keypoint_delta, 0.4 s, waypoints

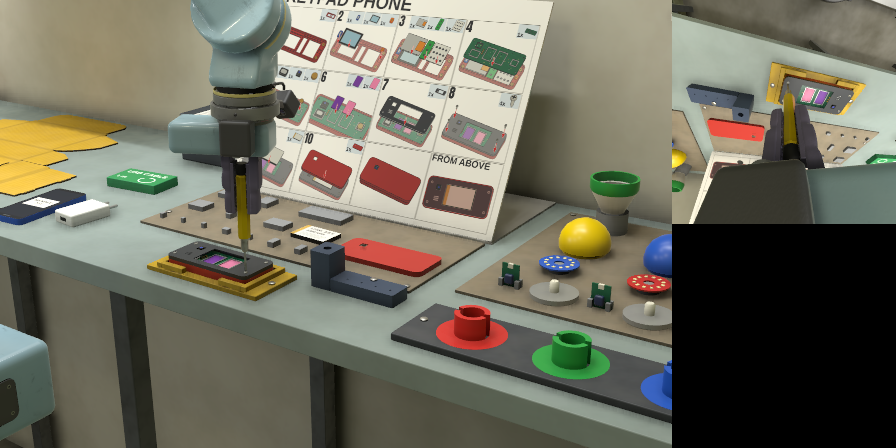R -98 324 979, -2 100 -1, -98 -1 18, 12. Base. Camera 421, -1 34 94, 100 2 0

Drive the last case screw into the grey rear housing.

R499494501491500505513500496 B500500500
